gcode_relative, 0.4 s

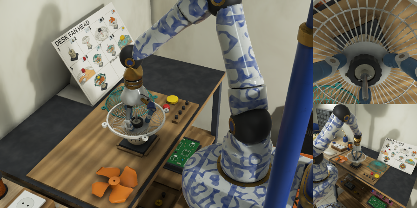R 454 -40 113, 1 2 -100, 81 59 2, 58, tips 0 -37 147, 32 18 146, -32 19 147. Base. Camera -107 801 960, 39 -69 -61, -88 -47 -4

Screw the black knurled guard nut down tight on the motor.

G91 G1 X0.0 Y0.4 Z1.1 A-0.5 B-0.7 C43.6 S50.9
M100 (thumb) 0.0 6.0 -0.1
M100 (index) -4.6 -3.1 -0.6
M100 (middle) 4.6 -2.4 0.8
